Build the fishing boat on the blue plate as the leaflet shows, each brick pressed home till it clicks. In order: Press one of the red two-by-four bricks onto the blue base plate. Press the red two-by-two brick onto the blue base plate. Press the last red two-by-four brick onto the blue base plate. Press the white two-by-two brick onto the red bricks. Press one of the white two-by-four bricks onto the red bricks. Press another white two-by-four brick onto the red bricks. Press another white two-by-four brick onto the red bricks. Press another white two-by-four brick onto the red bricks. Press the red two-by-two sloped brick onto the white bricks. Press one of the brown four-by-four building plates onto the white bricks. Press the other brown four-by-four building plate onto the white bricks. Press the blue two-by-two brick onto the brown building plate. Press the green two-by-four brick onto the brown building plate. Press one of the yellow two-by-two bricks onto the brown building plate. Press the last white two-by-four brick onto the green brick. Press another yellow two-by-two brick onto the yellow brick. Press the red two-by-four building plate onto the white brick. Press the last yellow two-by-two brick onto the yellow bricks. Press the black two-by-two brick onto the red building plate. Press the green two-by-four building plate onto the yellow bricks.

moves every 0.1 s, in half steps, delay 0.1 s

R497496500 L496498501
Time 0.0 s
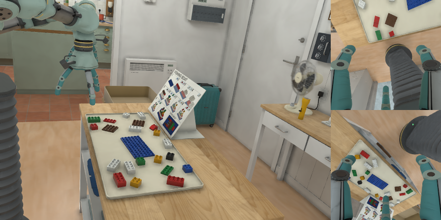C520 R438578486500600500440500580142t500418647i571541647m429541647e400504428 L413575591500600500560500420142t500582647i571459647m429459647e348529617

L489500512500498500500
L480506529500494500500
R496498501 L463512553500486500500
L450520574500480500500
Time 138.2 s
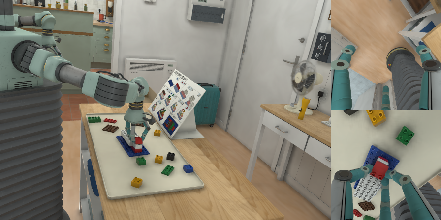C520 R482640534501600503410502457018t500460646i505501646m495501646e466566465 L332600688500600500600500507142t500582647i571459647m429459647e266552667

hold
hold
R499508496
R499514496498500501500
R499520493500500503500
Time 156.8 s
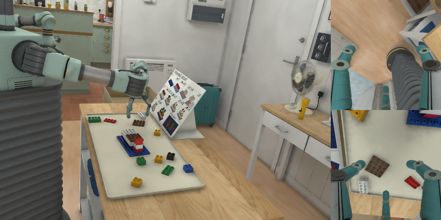C520 R477639610500600500400500500104t500440647i552530647m449530647e476579537 L332600688500600500600500507142t500582647i571459647m429459647e266552667

R498532520502504499500
R500520503
hold
hold
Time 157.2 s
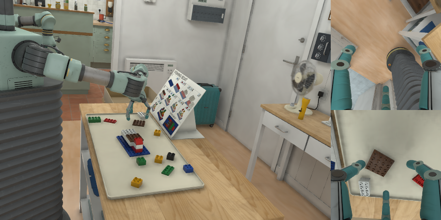C520 R476644614500600500400500503104t500440647i552530647m449530647e473582543 L332600688500600500600500507142t500582647i571459647m429459647e266552667

hold
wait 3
R502496496
hold
hold
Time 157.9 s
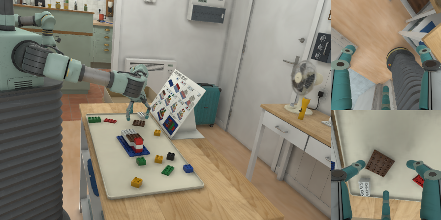C520 R477644614500600500400500503104t500440647i552530647m449530647e473582543 L332600688500600500600500507142t500582647i571459647m429459647e266552667

hold
Rt500502500i492495500m509494500
Ri486492501m514492501
Ri488493501
Ri489494501m511494501
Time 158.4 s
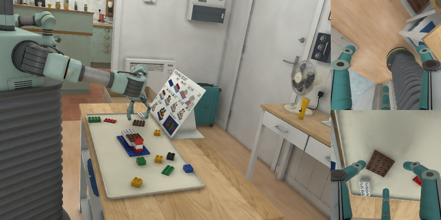C520 R477644614500600500400500503089t500441647i543525647m458525647e473582543 L332600688500600500600500507142t500582647i571459647m429459647e266552667

Ri490494501m510494501
Ri490494500m510494500
Ri489494500m511493500
Ri489494499m511493499
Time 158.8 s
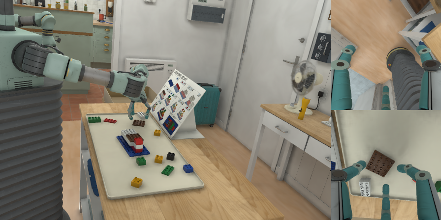C520 R477644614500600500400500503071t500442647i531518648m469518648e473582543 L332600688500600500600500507142t500582647i571459647m429459647e266552667

Ri490494499m509494499
hold
hold
hold
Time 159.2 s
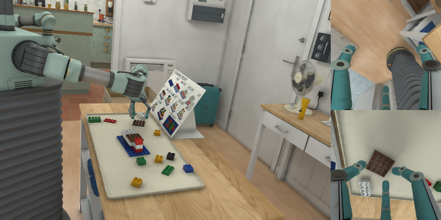C520 R477644614500600500400500503054t500442647i520512647m479511647e473582543 L332600688500600500600500507142t500582647i571459647m429459647e266552667

hold
R497516497
R497532497
R497542497
R499534496500502500500
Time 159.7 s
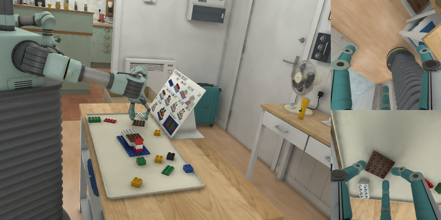C520 R477648614500600500400500503054t500442647i520511647m480511647e473583543 L332600688500600500600500507142t500582647i571459647m429459647e266552667

hold
R500506497
R500500497
Rm501500499
Rm501501499
Ri499500500
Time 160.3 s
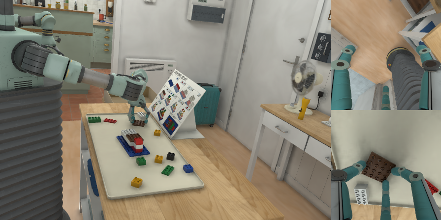C520 R476651614500600500400500504053t500442647i520511647m481511646e472586543 L332600688500600500600500507142t500582647i571459647m429459647e266552667

Rt500507500i496497500m503498500
hold
Ri496497500
Rt500505500i496497500m503498500
Rt500505500i496498500m504498500
